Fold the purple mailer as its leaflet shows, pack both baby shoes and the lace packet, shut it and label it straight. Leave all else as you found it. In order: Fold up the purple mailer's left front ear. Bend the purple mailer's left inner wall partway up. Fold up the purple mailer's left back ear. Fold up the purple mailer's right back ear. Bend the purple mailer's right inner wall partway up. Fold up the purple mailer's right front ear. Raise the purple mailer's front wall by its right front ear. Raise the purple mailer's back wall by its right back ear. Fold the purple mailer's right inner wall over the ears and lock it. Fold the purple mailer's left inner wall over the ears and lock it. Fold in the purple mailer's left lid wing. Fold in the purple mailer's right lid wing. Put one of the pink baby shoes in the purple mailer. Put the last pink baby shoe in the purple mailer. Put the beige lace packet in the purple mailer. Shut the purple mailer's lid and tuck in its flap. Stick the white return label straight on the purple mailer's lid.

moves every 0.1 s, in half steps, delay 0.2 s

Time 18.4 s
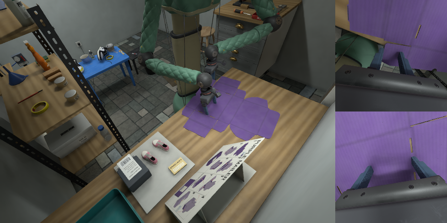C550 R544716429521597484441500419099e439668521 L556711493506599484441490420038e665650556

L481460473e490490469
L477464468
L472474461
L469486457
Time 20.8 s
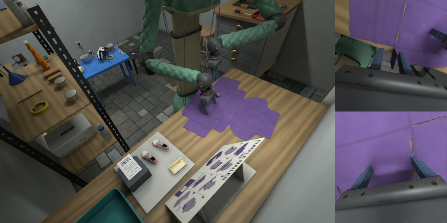C550 R544716429521597484441500419099e439668522 L563697485505598483441489420036e671643552

L603532525e572472567
L599534527e566472569
L575548538e547484564
L548562546e530496557
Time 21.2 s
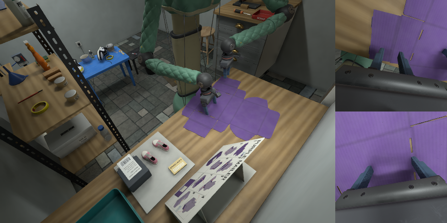C550 R544716429521597484441500419099e439668522 L584704490505598483441489420036e686638567

L521556533
L504540511
L496522499
L493508495
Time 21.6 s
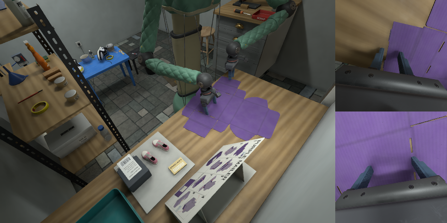C550 R544716429521597484441500419099e439668521 L591715496505598483441489420036e690638575

L492502489
L489502484
L489500486
L492496491
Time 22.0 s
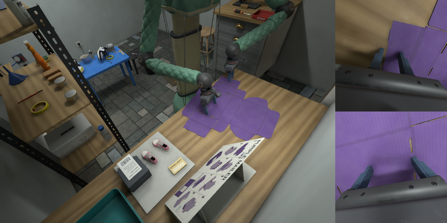C550 R544716429521597484441500419099e439668521 L590716494506598484441490420036e688639573

L495488495
L495478495
L493470493
L490468492e505490485
